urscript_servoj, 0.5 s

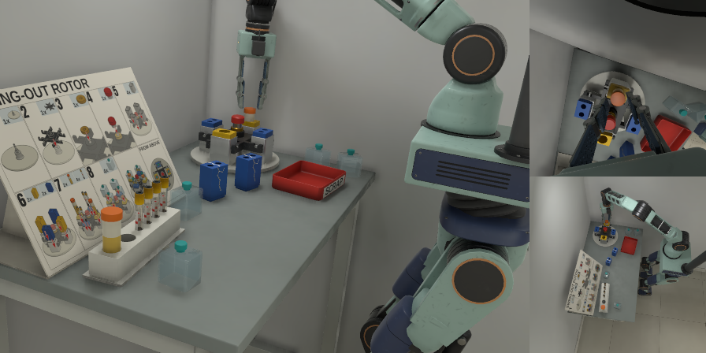R joints 2 55 -41 73 38 65 11, 585 -257 153, 1 1 -100, -84 -54 -1, 40. Torso joints 397. Base. Camera -4 1139 468, 33 -88 -33, -92 -38 9
servoj([0.0388, 0.9654, -0.7218, 1.2700, 0.6575, 1.1318, 0.1910])
rq_move(181)
set_torso([0.397])
set_base([0.000, 0.000, 0.0000])

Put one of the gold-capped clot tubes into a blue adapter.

servoj([-0.2335, 0.8249, -0.7728, 1.5175, 0.6410, 1.0566, 0.3373])
rq_move(195)
set_torso([0.398])
